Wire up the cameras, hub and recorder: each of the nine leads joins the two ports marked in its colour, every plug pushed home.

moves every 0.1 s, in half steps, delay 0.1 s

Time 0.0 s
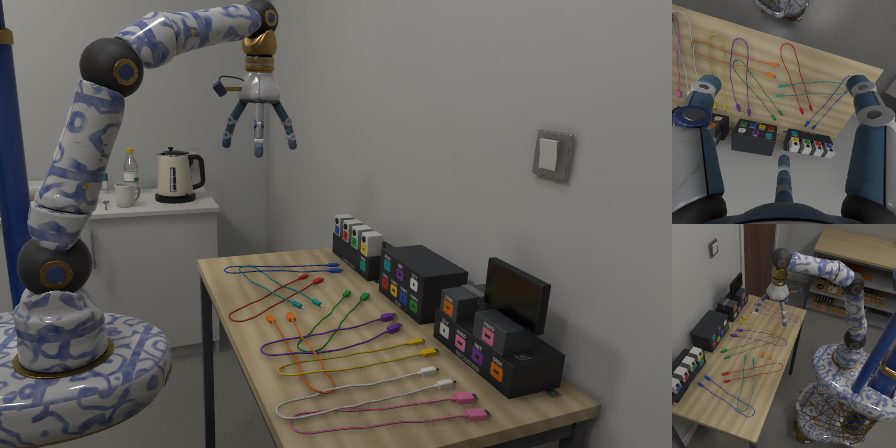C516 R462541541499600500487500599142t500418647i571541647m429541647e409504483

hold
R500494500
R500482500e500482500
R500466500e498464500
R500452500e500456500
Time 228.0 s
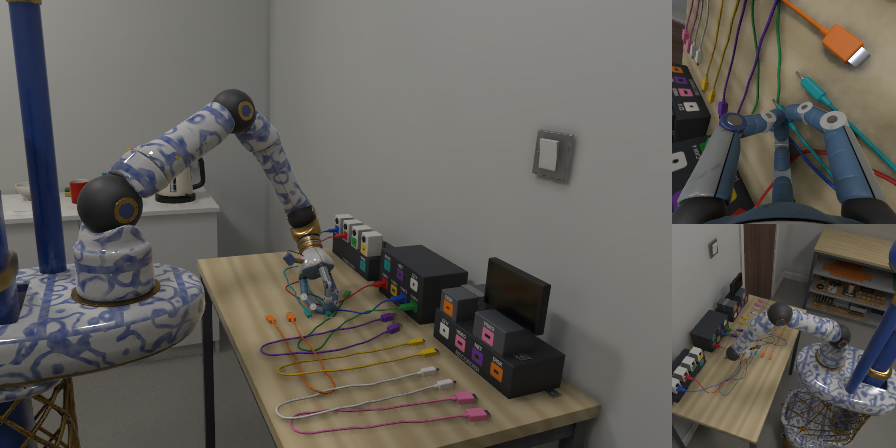C516 R500636546529571436470570565004t500493643i511503645m490502645e445524555

R500496500
R500490500
R500476500
R501466498
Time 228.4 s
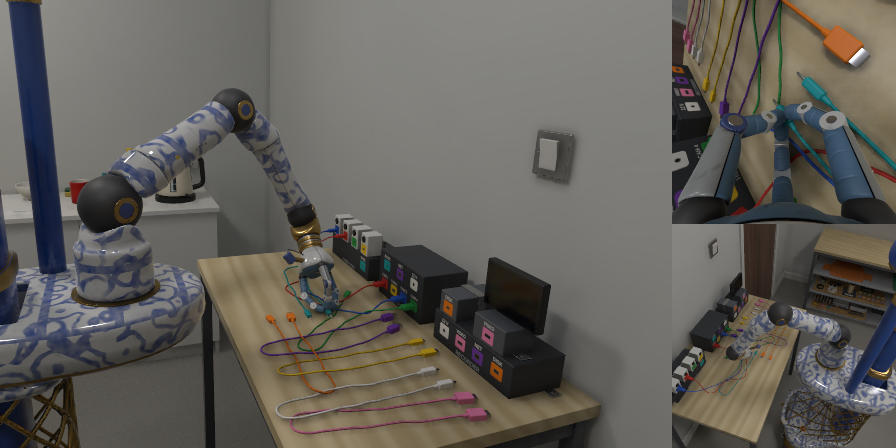C516 R500635546529571436470570565003t500493643i511502645m490502645e445524555

R501464498
R498468499
R499480502
R500494500
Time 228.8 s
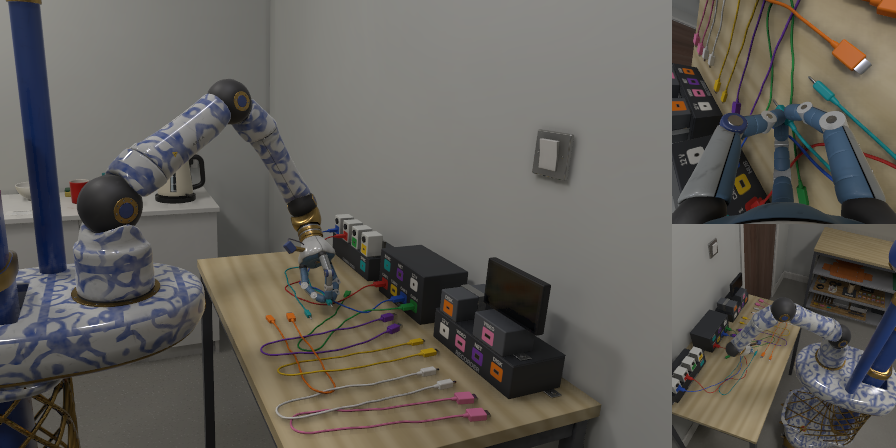C516 R500628546529571436470570565003t500493643i511502645m490502645e443519552

hold
hold
R500490509498492499500
R500478522498480499500
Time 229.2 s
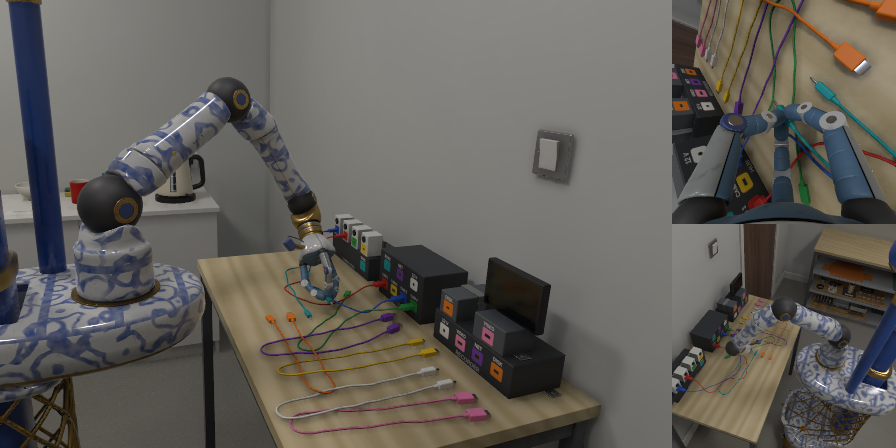C516 R500627546529571436470571564003t500493643i511502645m490502645e442518552

R498466539496464498500
R497464557496448498500
R500474570496436495500
R499486579496428495500
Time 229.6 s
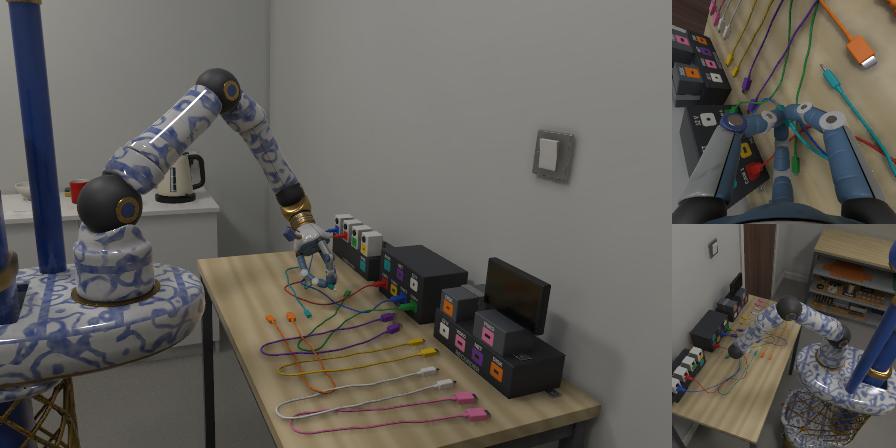C516 R500620556549569447453572550003t500493643i511502645m490502645e434512552

R500494581496426495500
R503498581497424494500e453486512
R502498582499422493500
R501500580501424494500
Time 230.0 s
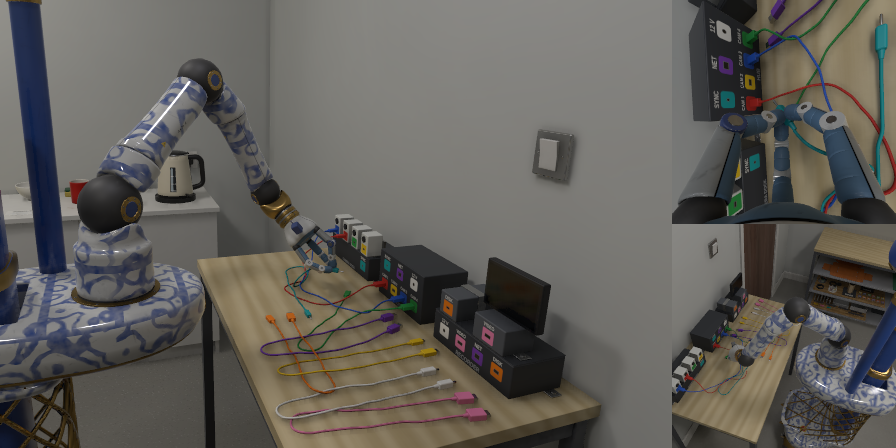C516 R501619573571566475437575520003t500493643i511502645m490502645e426509554

R504508579501424494500
R507518573501430494500e535506489
R516528565500444496500e572516479
R528534551502460496500e586526477
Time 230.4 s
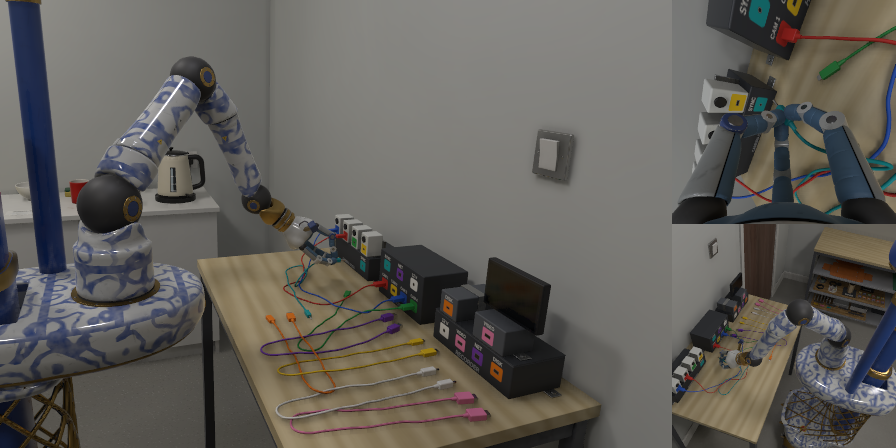C516 R502621591576563517439578485003t500493643i511502645m490502645e426509554

R536532535503476499500e575532481
R538526522e559530486
R532516512e541522490
R523506508e527514492
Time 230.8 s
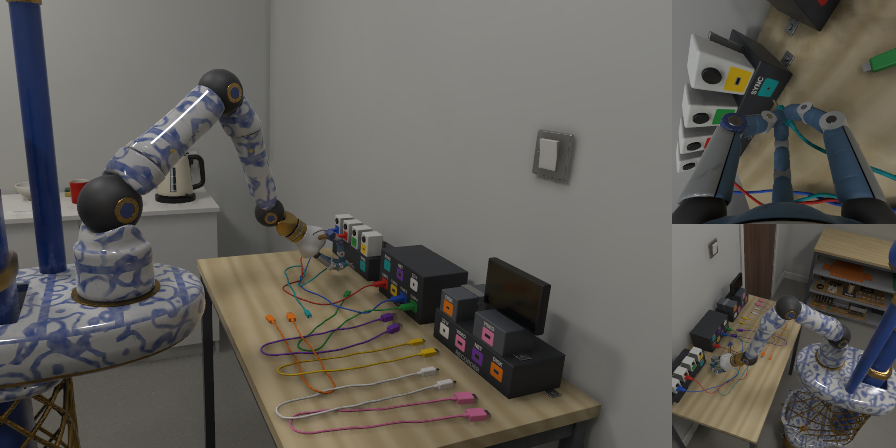C516 R508628600572562531443578474003t500493643i511502645m490502645e440515551

R512502504e518508491
R504500500e514504490
Re512502490
R503500499
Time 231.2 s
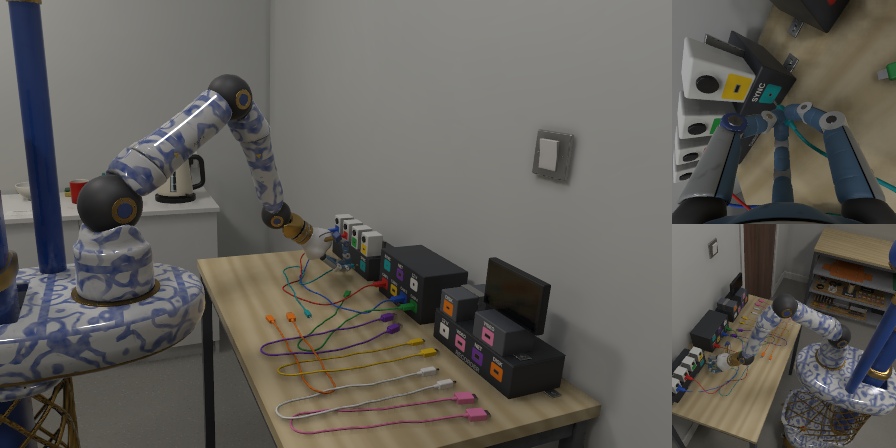C516 R511629601572562532443578475003t500493643i511502645m490502645e445517549

Ri483495491
hold
hold
R502500501
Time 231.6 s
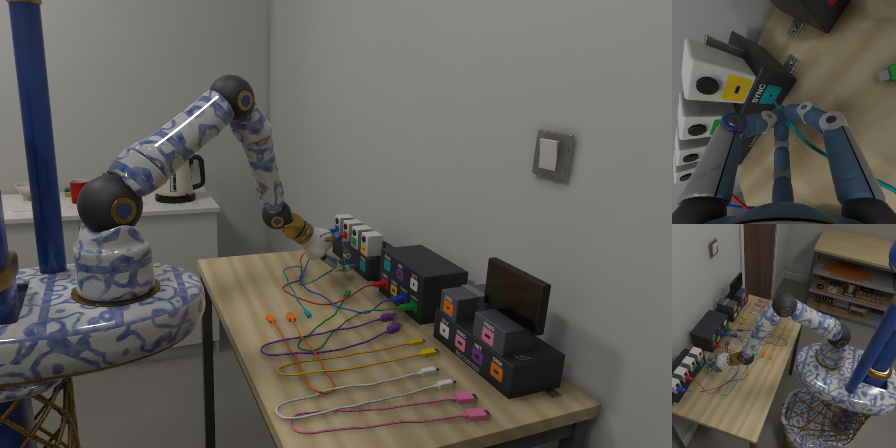C516 R511629601572562532443579475003t500493643i511502645m490502645e445517549

R505502503
R509504505
R511506506
R511502506
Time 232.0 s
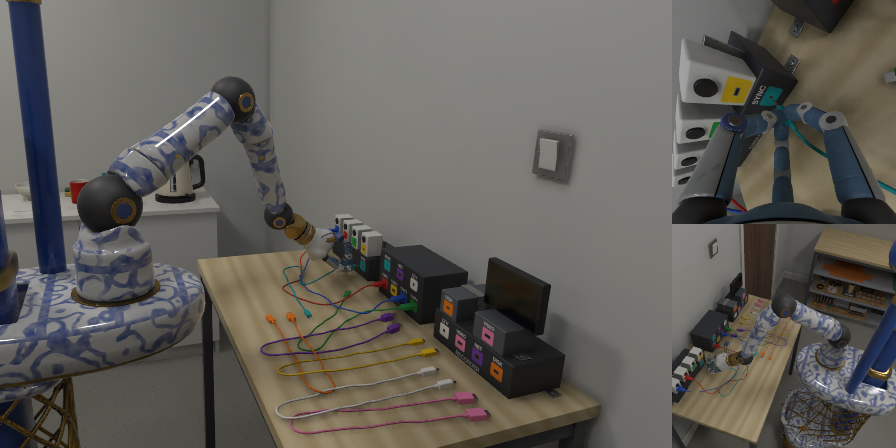C516 R513630602572562532443578475003t500493643i511502645m490502645e446518549

R511498506500498500500
R509498505
R509500505
R510500503
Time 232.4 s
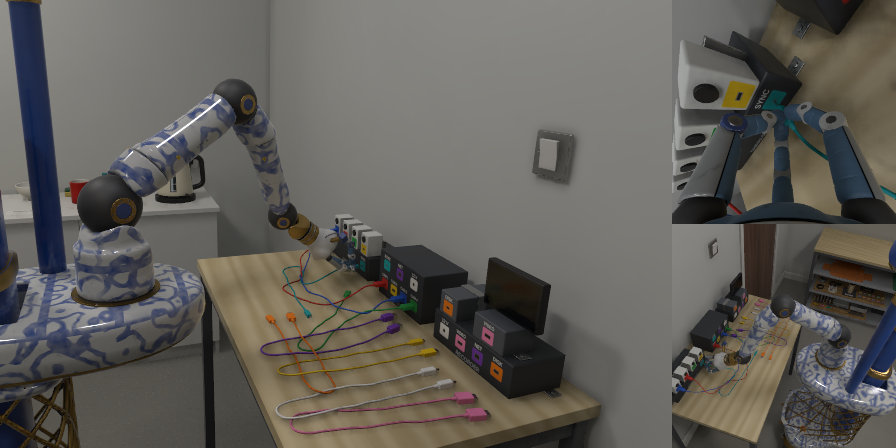C516 R515630603571562532443578474003t500494642i511503645m489502645e447519549

R510500503
Rm517494491
Ri483494490
hold
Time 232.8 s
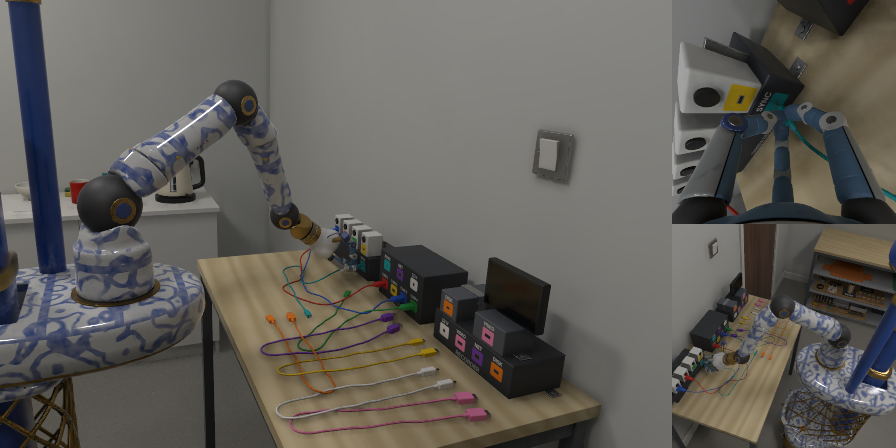C516 R516630604571562532443578474003t500494642i511503645m489503645e447520549

hold
R506500501t500510494i476490483m524490483
R510498503t500512493i474488481m526488481
R515500506i473488480m527488480
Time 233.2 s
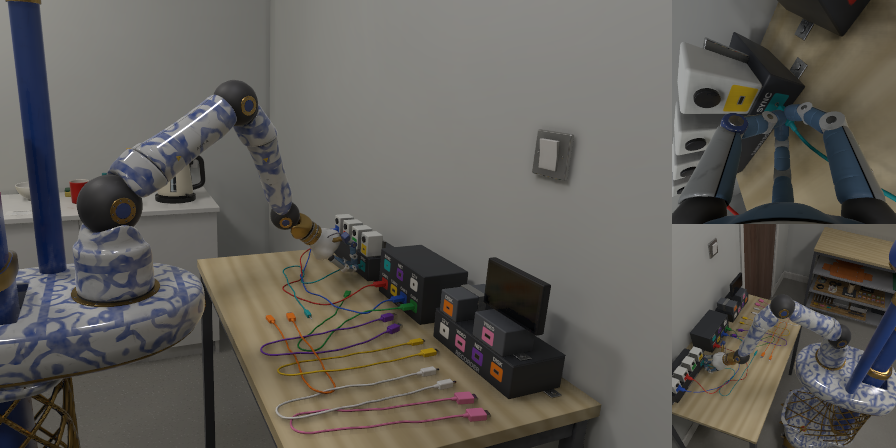C516 R516630604571562532443578474002t500495642i511503645m490502645e448520549

R517500507
R520500506
R521502507
R517502507
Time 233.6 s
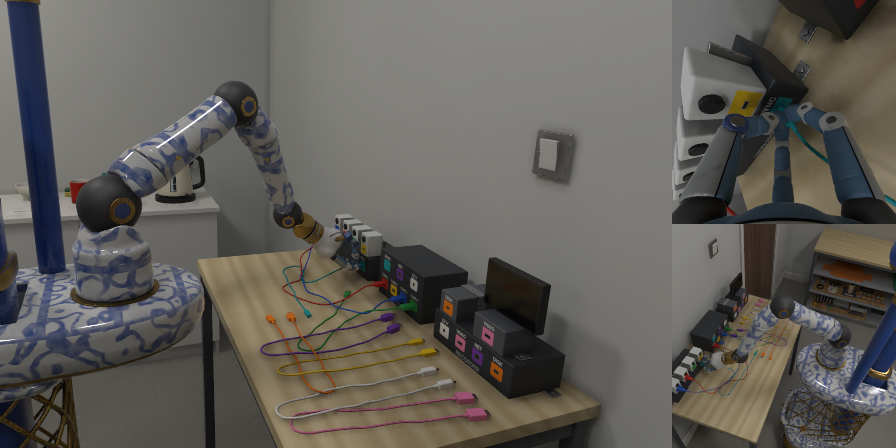C516 R518629605571562532443578474001t500497641i511503645m490503645e448520549

Rt500511493i474488481m526488481
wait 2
R506502501500500500500t500505497i486493492m514493492
R501502498t500499500i499500500m501500500
R499502497i501500500m500501500
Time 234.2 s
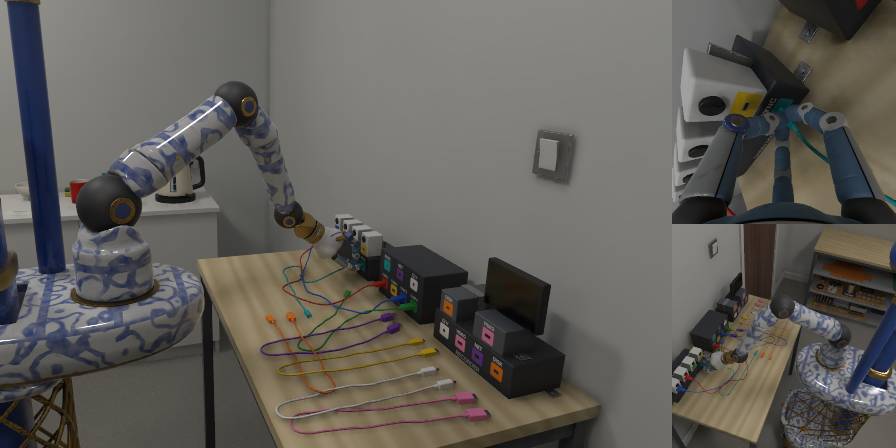C516 R518629605571563532443578474001t500497641i511503645m490503645e448520549

Rt500499500i501501500m499501500
R501502498t500498500i501501500m499501500
R499502497t500498500i502502500m499502500
R496500498t500490502i505505500m495505500
R495498497t500486504i505505501m494507501
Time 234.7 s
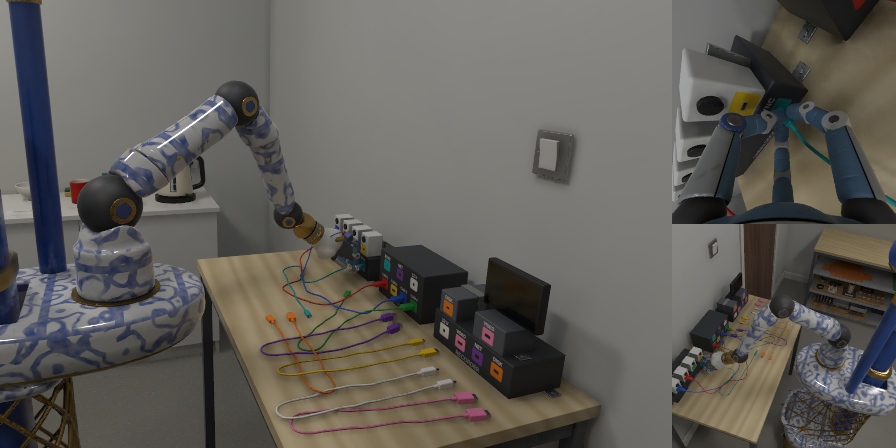C516 R518630604571562532443578474007t500493642i513505645m487504646e448520549

R488494496t500487504m495507501
R483488493t500493503m498503501
R478474491i501502501
R477464488500498500500
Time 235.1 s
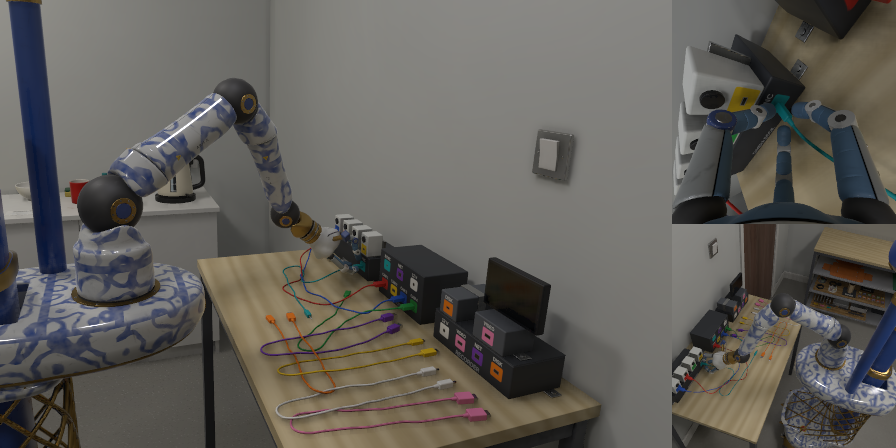C516 R515628603571562532443578474025t500480646i518509646m482511646e447518548

R481466481499494502500
R489472469498486504500t500498500i502501500m498501500e511464449
R487468443497470505500i502501500e539456396
R482464418495454506500e550454348
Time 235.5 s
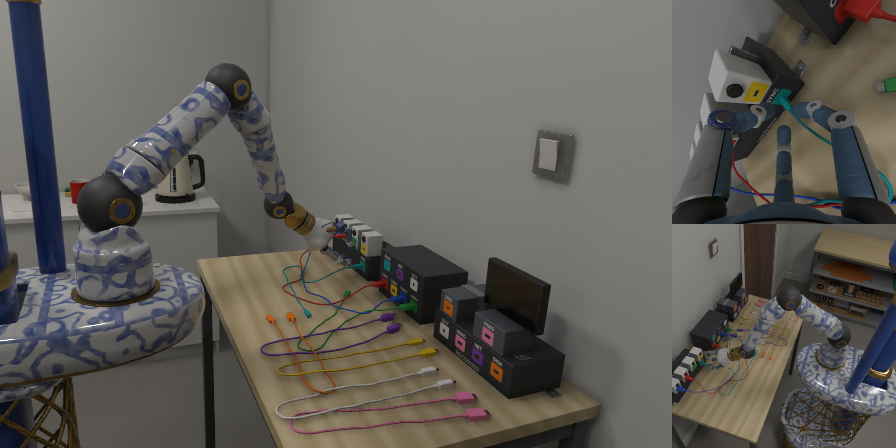C516 R511620598567564538445577469027t500479646i519511647m481511647e448508535

R477472402495442506500
R473486400495438509500
R472494402494438508500
R471498404494440508500
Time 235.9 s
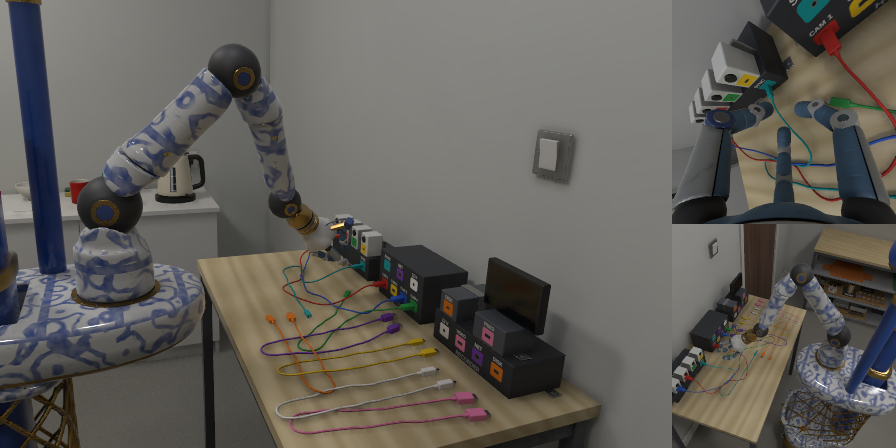C516 R506615581548567556457574449030t500477646i520511647m480512647e455503508

R476498413495448506500
R487494434496462503500
R496492460499474502500
R499496484
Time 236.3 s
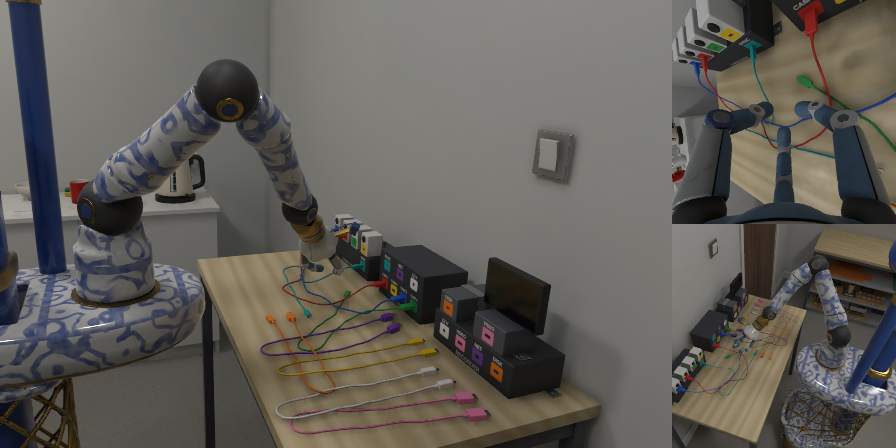C516 R500613563523571566477570433030t500477646i520511647m480512647e459512469

R500500496
hold
hold
R512512511500498500500
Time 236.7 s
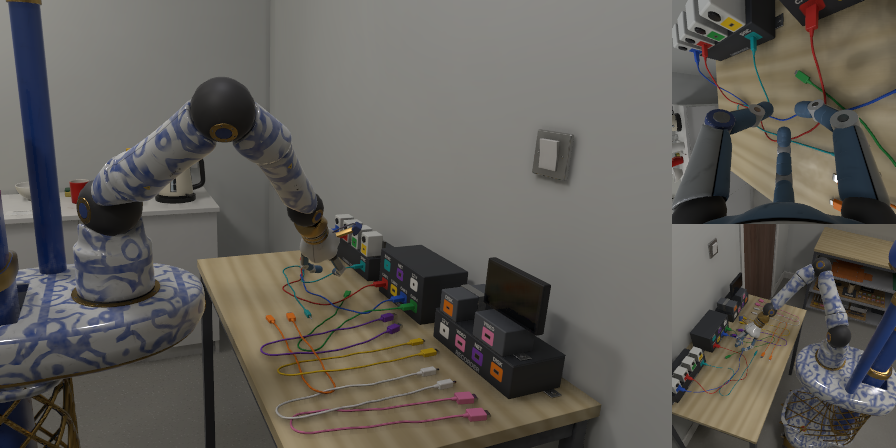C516 R500613561520571568480571432030t500477646i520511647m480512647e459517462

R526526525500496500500
R540542536500494500500
R548550543500492500500
R543556538500492500500
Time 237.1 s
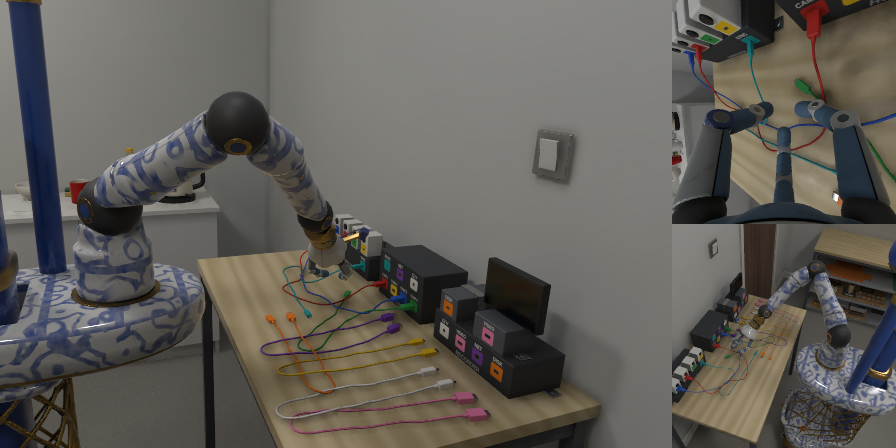C516 R505618566517571568482571431030t500477646i520511647m480512647e465524465

R533558531
R517550516501498498500
R504540505
R501526498
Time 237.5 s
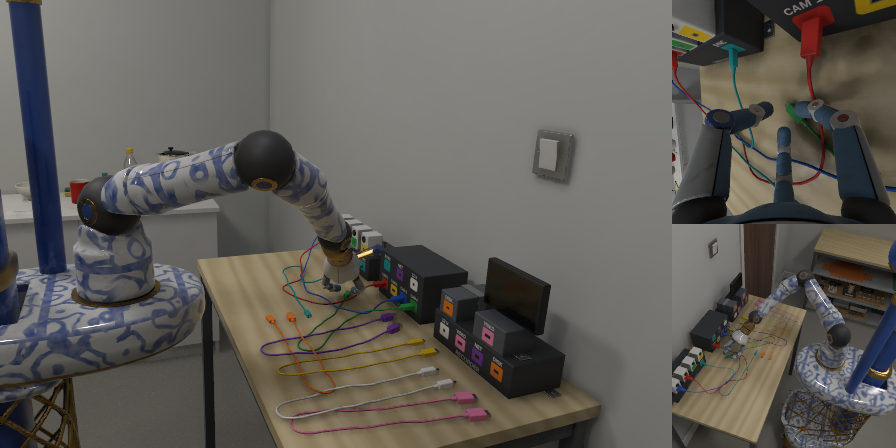C516 R512630573514571569485571431030t500477646i520511647m480512647e474538470

R500514500
R500508500i500503500
Ri500504501m500504501
Ri500505501m500505502
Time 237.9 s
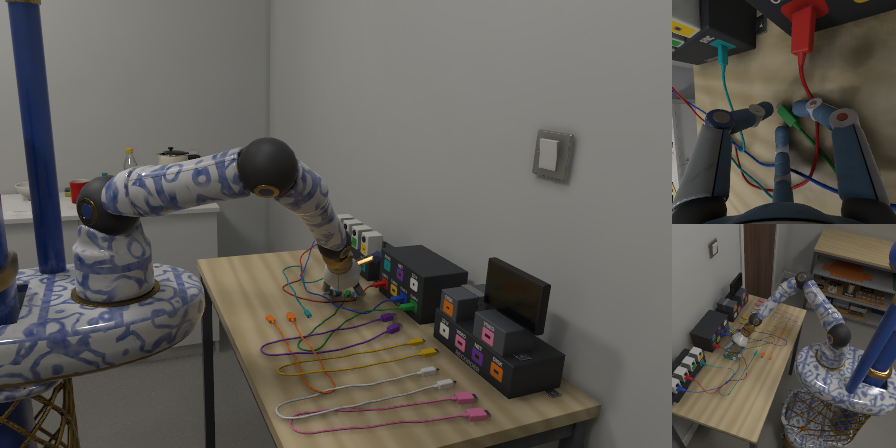C516 R512633572515571569485571431027t500477646i520508646m481508646e475540470

Ri500506501m500506502
Rt500502500i498504501m501504501
R500506500t500508500i493500501m506500501
R502508501t500512500i490498501m510498501
R502508501t500502499i498503500m502503500
R500508500t500505498i492499498m507499498
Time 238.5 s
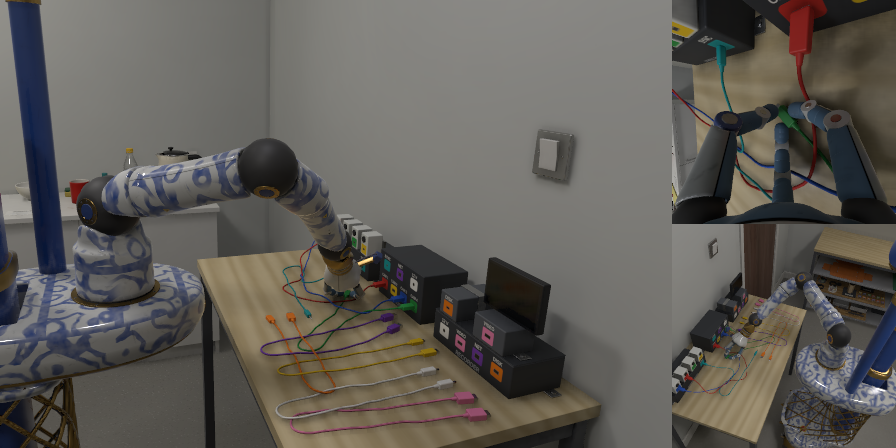C516 R513634572515571569485571431012t500486646i514504646m486504646e475540470

Rt500509496i486496494m513496494
Rt500514494i482494492m517494492
R499504502
Rt500506497m516496492
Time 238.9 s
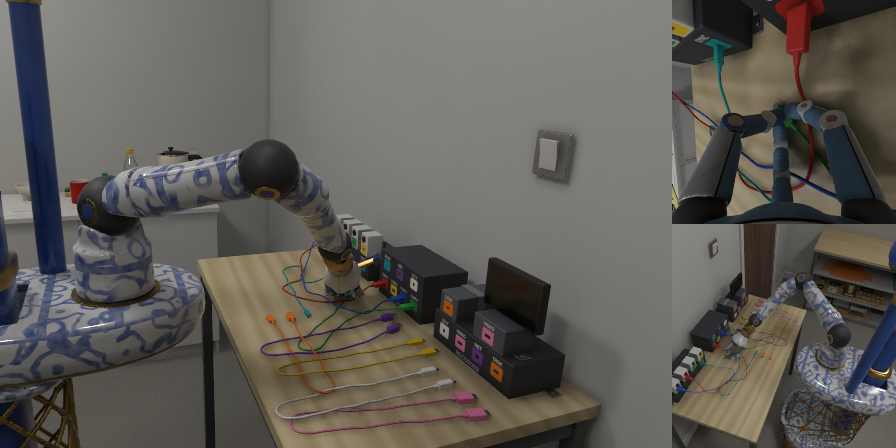C516 R513635572515571569485571431005t500494643i513501645m488501645e475540470

R500500500
R500492500
R499478502
R497464501
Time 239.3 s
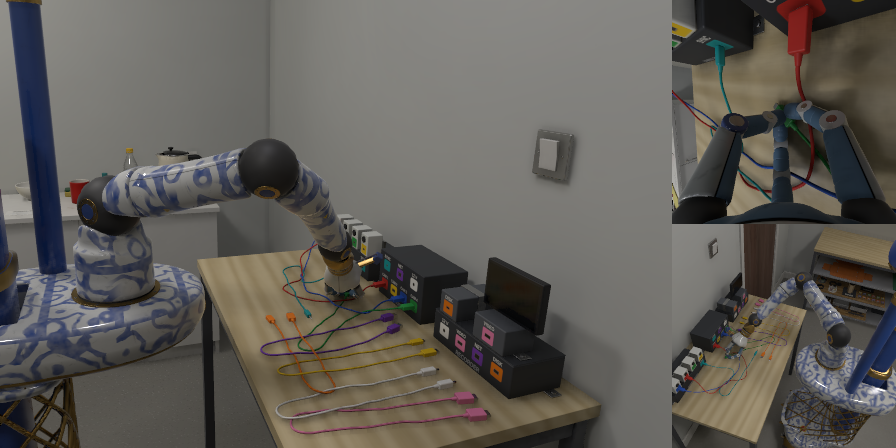C516 R513634572514571569485571431004t500494643i512502645m488502645e475540470

R500462500
R500470500
R500482500
hold
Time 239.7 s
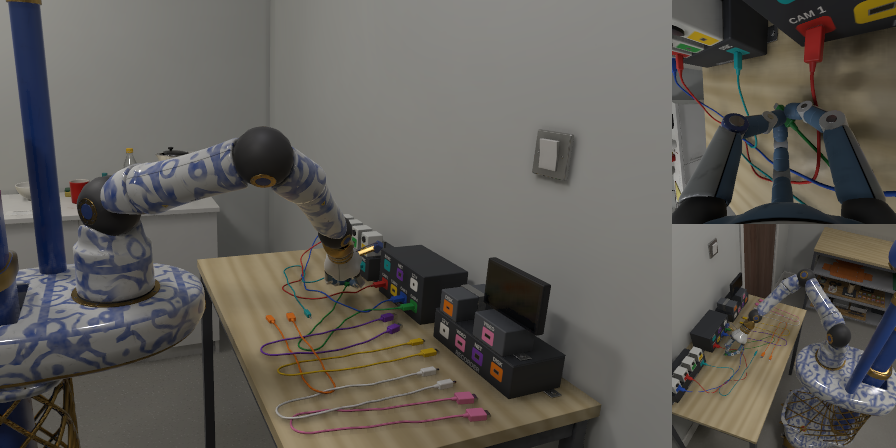C516 R513627572515571569485571431004t500495643i512502645m488502645e473535470

hold
hold
R497490510500504500500
R491480522500510500500
R481468544500520500500
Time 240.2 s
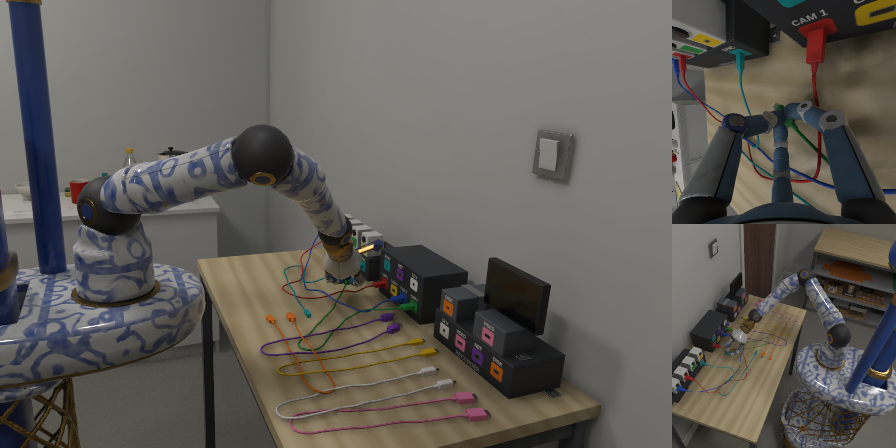C516 R512626573515571569484571431004t500495643i512502645m488502645e473533471

R473460565500530500500
R465458583501540498500i483496491e444388667
R461458597502546496500e425408678
R461462601500550496500e412434673
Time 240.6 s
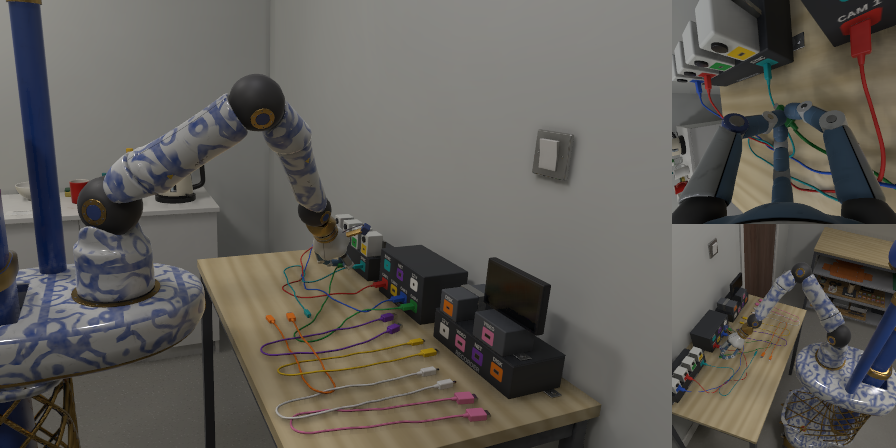C516 R507618587528570565470571436004t500495643i512502645m488502645e466513496

R457464608500552496500e398456665
R456466606501552498500e388474654
R454466605501550498500e381492641
R455466603501548498500e393510618
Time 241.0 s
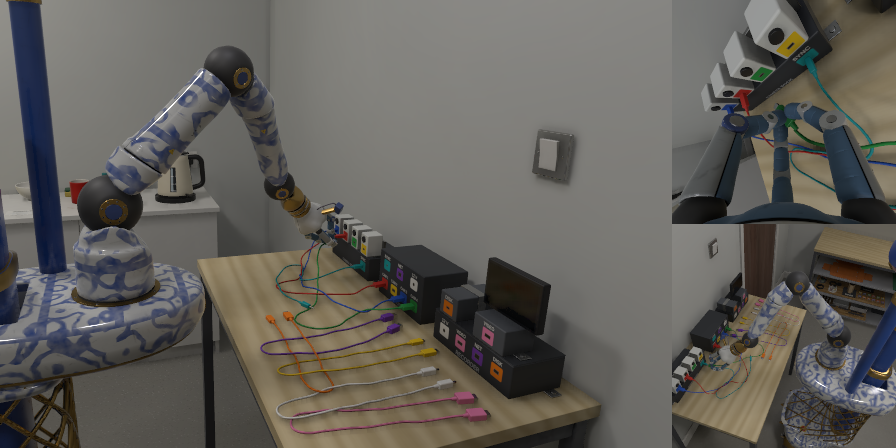C516 R498612608551570550450572452004t500495642i512502645m488502645e445503531

R455470603501546498500
R466484575498536499500
R481496540498526499500
R494500515500514500500
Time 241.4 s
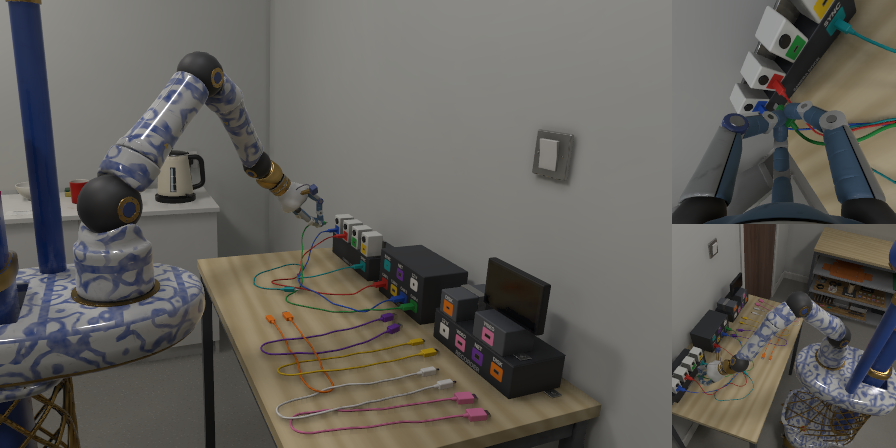C516 R490606627565569531438572470004t500495642i512502645m488502645e429507550

R498502504
R513512480
R530524455
R543532444
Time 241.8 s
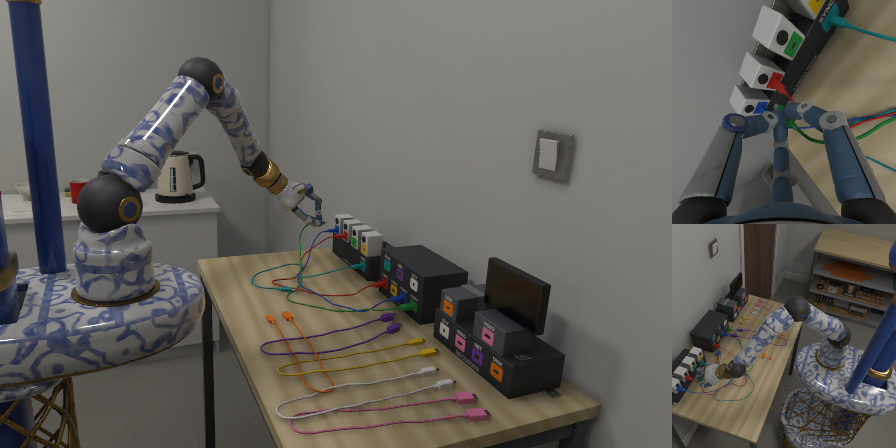C516 R491607628567569527436572474004t500495642i512502645m488502645e429509552

R548534444
R547530461
R548524478
R538516493
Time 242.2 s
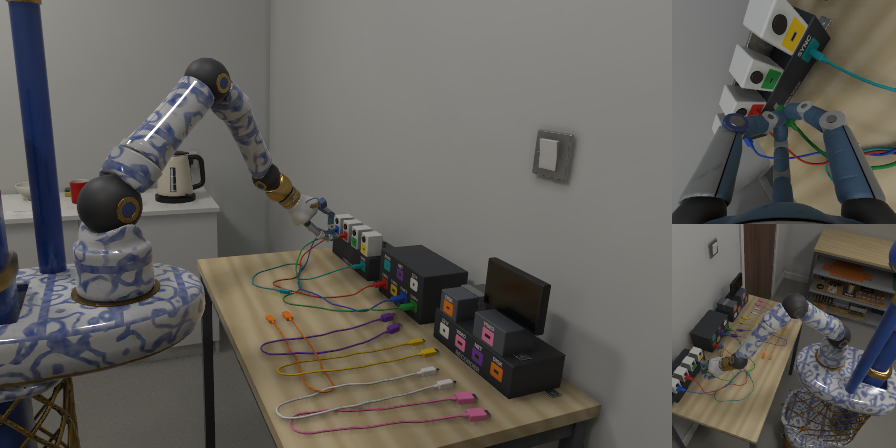C516 R501614617567569527436572474004t500495642i512502645m488502645e433509551

R527508500
R514502503
hold
R502498501
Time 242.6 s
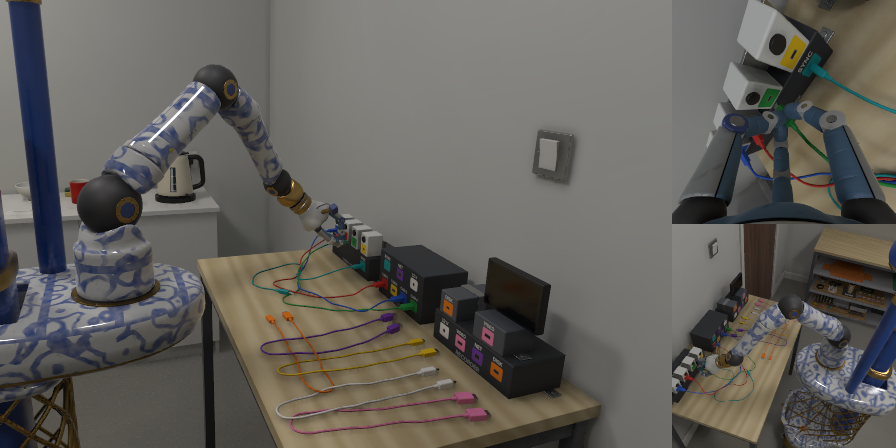C516 R507616616567569527436572474004t500495642i512502645m488502645e437512551

hold
hold
hold
R503502504501500498500
R508506506
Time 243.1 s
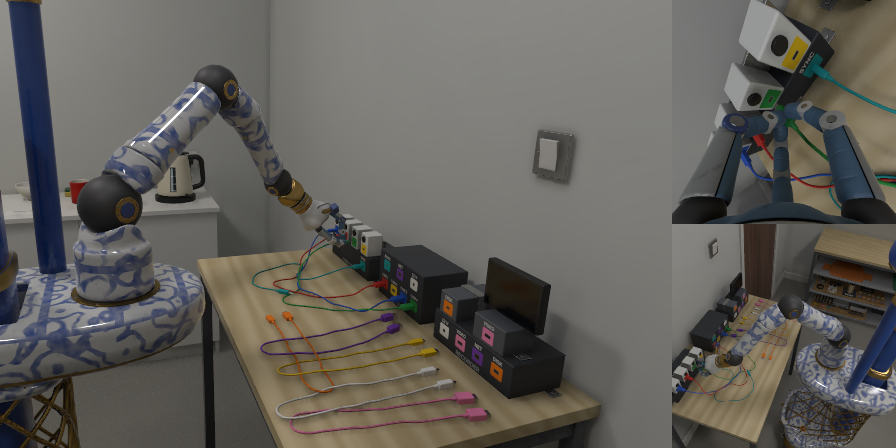C516 R507616616567569527436572474004t500495642i512502645m488502645e437512551

R510506507501500498500
R512504506501500498500
R512500506
R511500506
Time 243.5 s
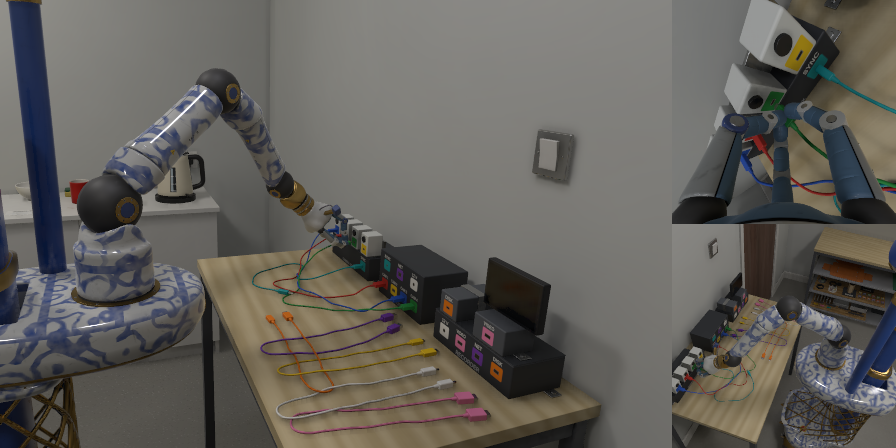C516 R509617618568568527437573475004t500495642i512502645m488502645e438514552

R512500504
R513498505
Rt500503499m517495491
Rt500502499
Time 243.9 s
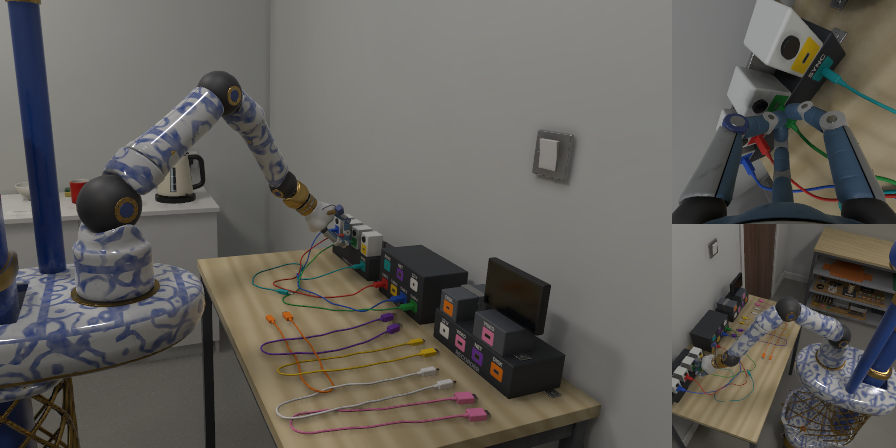C516 R511617619568568528437573475003t500496642i512503645m488503645e439515553

hold
hold
R505502498t500505497i478492487m521492488
R502502496t500506497i477491486m522492487
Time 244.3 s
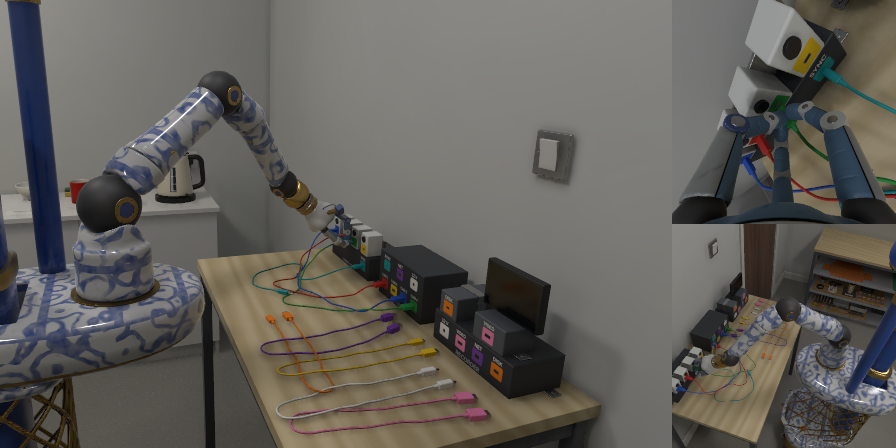C516 R511617619568568528437573475003t500496642i512503645m488503645e439515553

hold
R505500498m523492486
R509500500
R512502502
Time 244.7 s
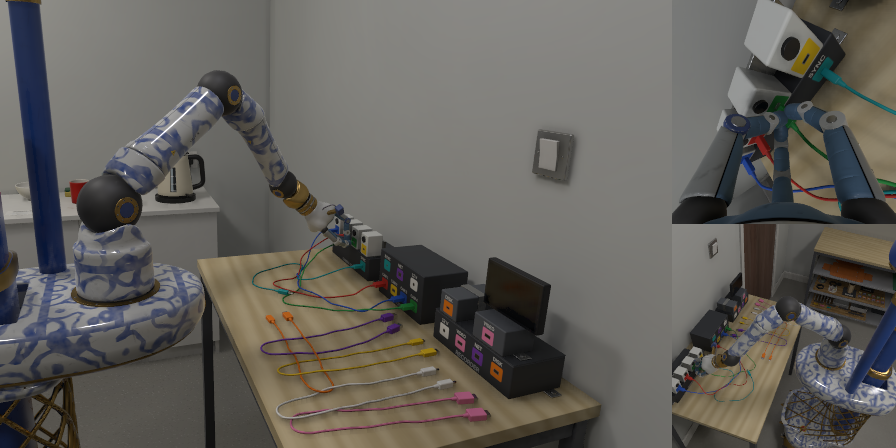C516 R511617619568568528437573475003t500497642i512502645m488503645e438515553

R514502503t500505497
R516502504
hold
hold
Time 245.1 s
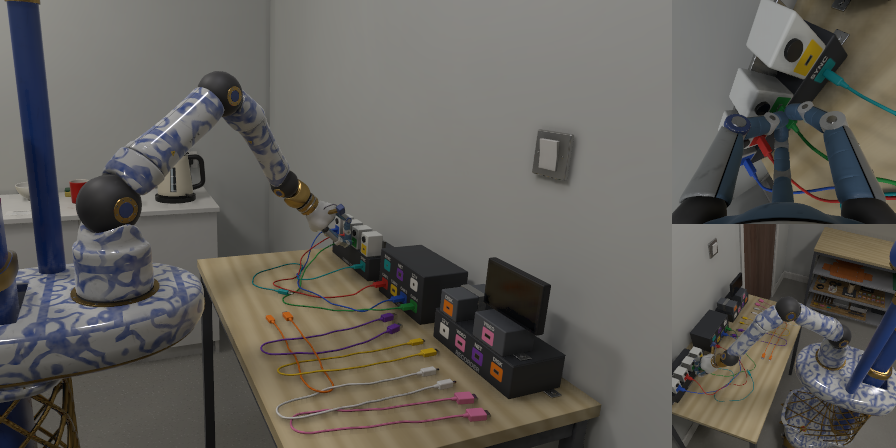C516 R512617619568568528437573475002t500497641i512503645m488503645e439516553

R506502501t500503499i480493488m521492488
R501502498t500501500i482494490m518494490
R501502498t500499501i484496492m516495492
Rt500499501i485497493m515496493
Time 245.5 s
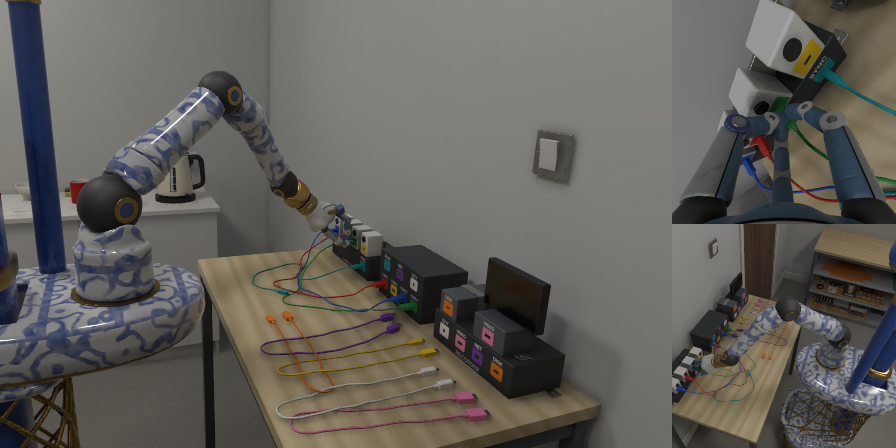C516 R511617619568568528437573475003t500496642i512503645m488503645e439515553

Rt500498501i486497494m514497494
Ri487498494
Rt500498501m513498494
Ri488498494
Ri491499496m509498496
Rt500499500i497500499m503499499
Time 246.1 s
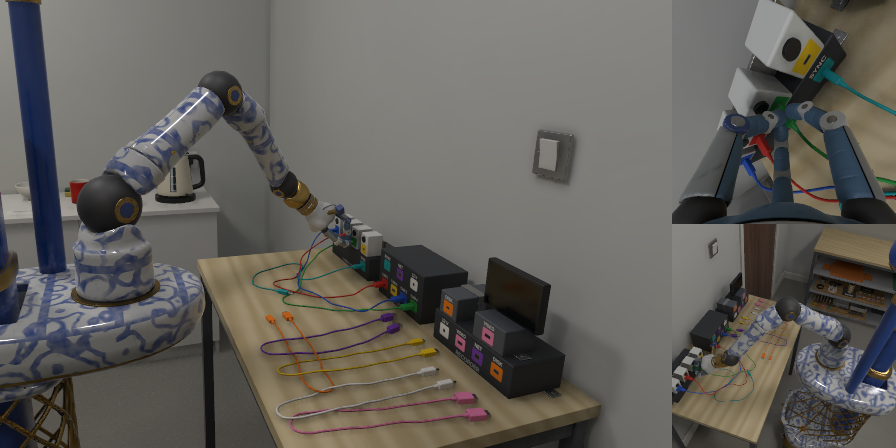C516 R511617619568568528437573475005t500495643i513503646m488503646e439515553

R502500501t500500499i501500500m499500500
Rt500499500i501501500m499501500
R500500500t500498500i501501500m499501500
R498502499503500495500t500497501i502501500m498501500
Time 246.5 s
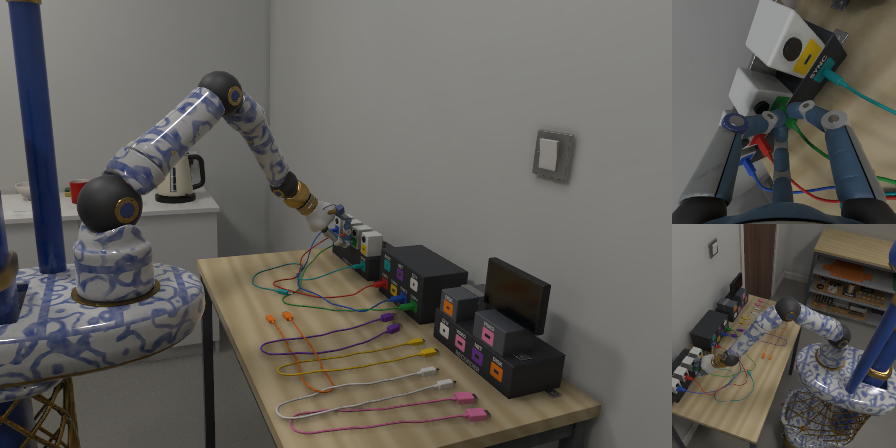C516 R511617619568568528437574475008t500494643i514504646m486504646e439515553

R496500498504500488500t500492501i505503500m495504500
R495498497506500485500t500487502i507506500m492507500
R491496495507500481500t500487502i505506500m494507500e487504511
R485494494508498480500t500491503i503505501m497505501
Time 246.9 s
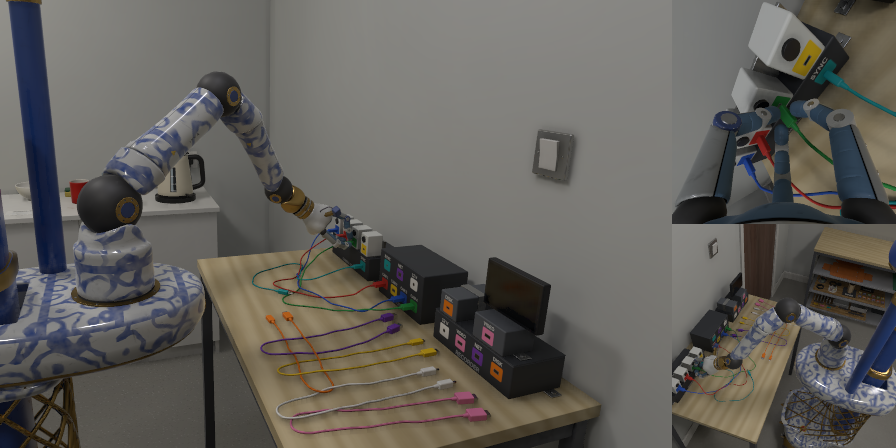C516 R511617618574561530444580478022t500484644i519508646m481508646e438516554

R478492491507496481500t500495502
R474496489
R476504490i500501500
R486506493t500499500
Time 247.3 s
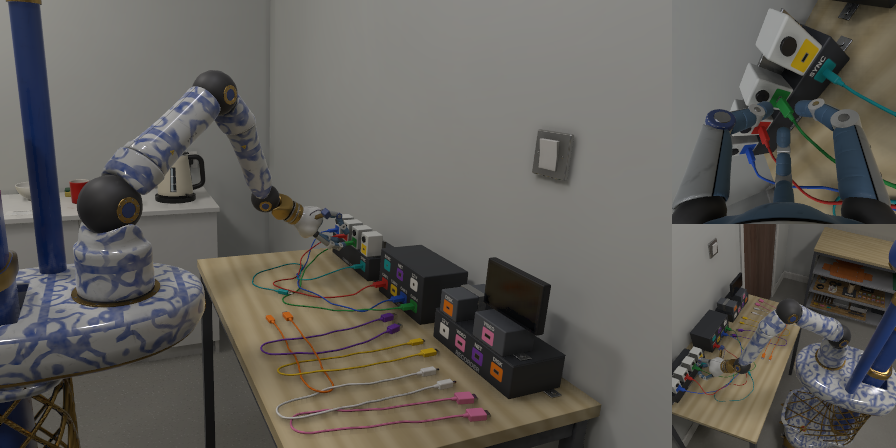C516 R506616617579552534453586480031t500477647i521511647m479512647e435515555

R496502495498500499500
R500500500
hold
Rt500503500i497499500m503499500
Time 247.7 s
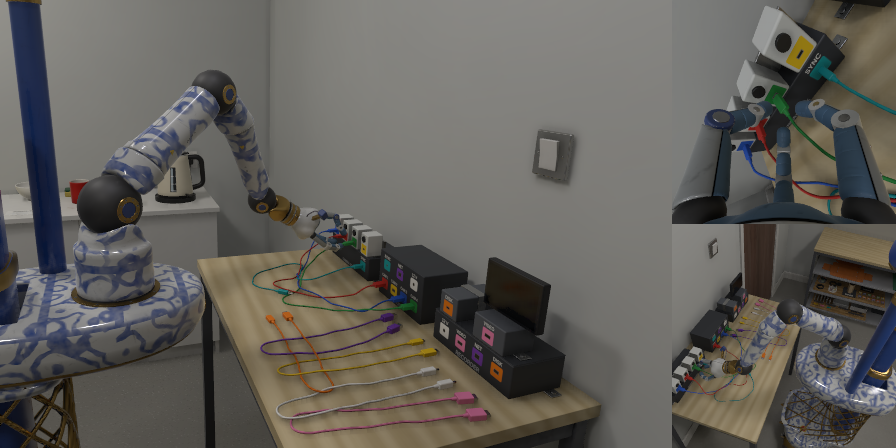C516 R505616616579551534453586479032t500476647i521512647m479512647e435515555

Rt500505500i496498500m505498500
R498502499500502500500t500505500i496498500
R498508499500504500500t500505500i496497500m505497500
R498512499500504500500t500505500i496497500m505497500
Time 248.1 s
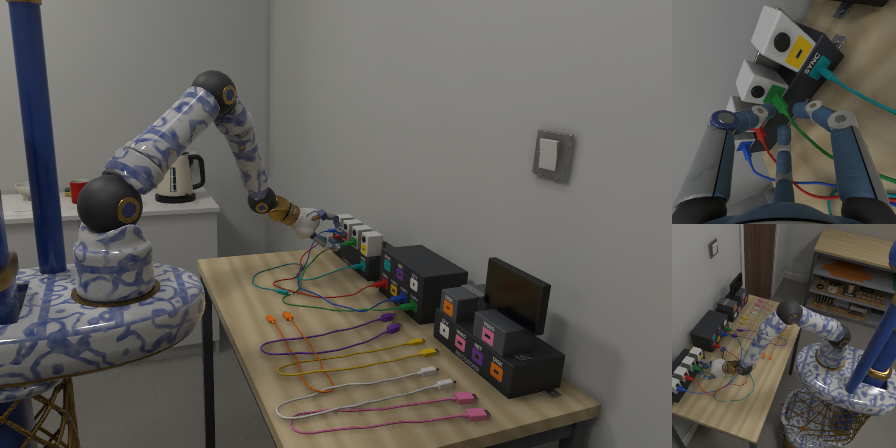C516 R505617616579551533453586480023t500481647i517510647m483510647e435515555

R498512499t500505500i496497500m505497500
R500510500503502499500t500505500i495498500m505497500
Rt500505500i495498500m505497500
R501504498t500505500i495498500m505497500
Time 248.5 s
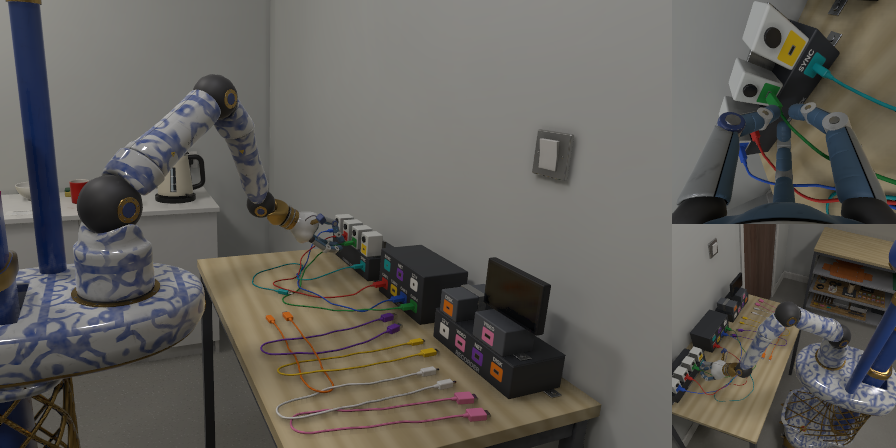C516 R504619616580551532453586482011t500487647i513507647m488507647e435517556

R501502498t500505500i495497500m505497500
R502500501t500506500i495497500m506497500
R504496502t500500499i495497499m506496499
R506496501i494496499m507495498
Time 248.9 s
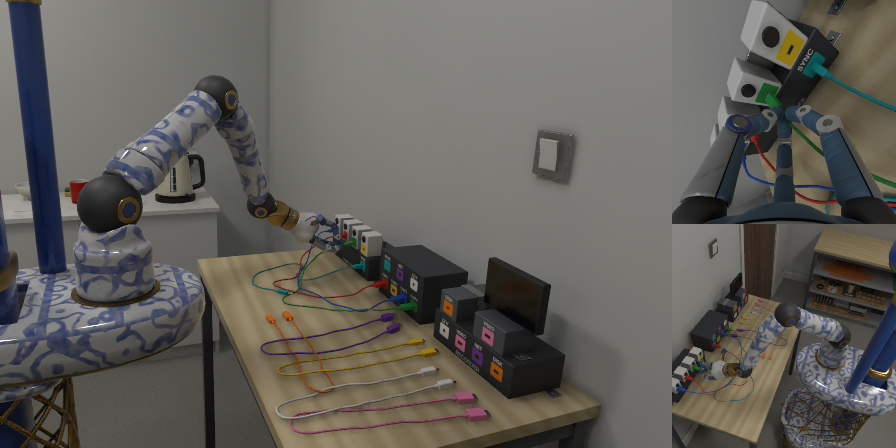C516 R504620616580551532452586482003t500492648i508505648m492506648e435518557

Ri495497499m502497498
R506498501t500507498i492496496m508494495
Rt500510497i489494493m512492492
Rt500510496i489493492m514492491
